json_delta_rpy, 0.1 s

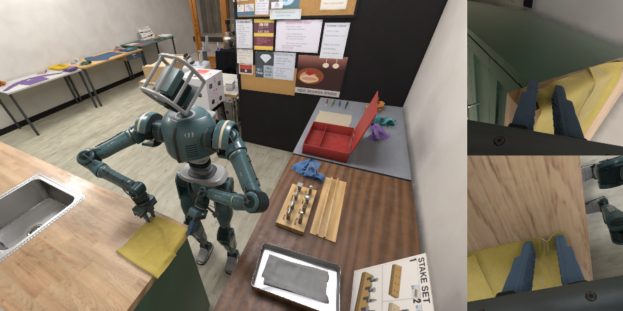R 327 -141 74, 0 0 -100, -99 14 0, 26. L 333 93 58, 67 -22 -71, 71 -11 70, 19. Base. Camera 847 568 1005, -74 -30 -61, -33 94 -7

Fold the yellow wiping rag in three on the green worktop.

{"right": {"grip": 0.21}, "left": {"position": {"x": -0.3, "y": 0.1, "z": 0.2}, "grip": 0.14}}
